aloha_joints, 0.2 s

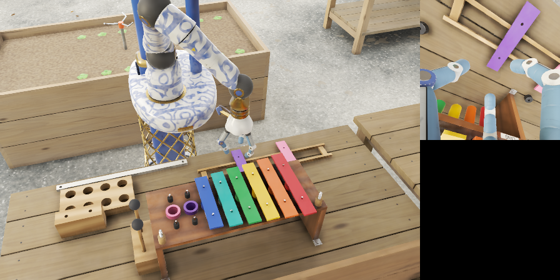R joints 14 37 51 118 -41 46 -27, 417 183 158, 0 -1 -100, 0 100 -1, 64, tips 0 -40 146, 34 20 146, -34 20 146. Torso joints 540. Base. Camera 1298 -126 1040, -72 17 -67, 26 97 -3
[0.238, 0.638, 0.889, 2.051, -0.713, 0.797, -0.479, 0.45, 0.000, -0.040, 0.146, 0.034, 0.020, 0.146, -0.034, 0.020, 0.146, 0.540, 0.000, 0.000, 0.000]

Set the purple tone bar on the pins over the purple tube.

[0.090, 0.693, 0.780, 2.116, -0.817, 0.668, -0.311, 0.45, 0.000, -0.040, 0.146, 0.034, 0.020, 0.146, -0.034, 0.020, 0.146, 0.540, 0.000, 0.000, 0.000]
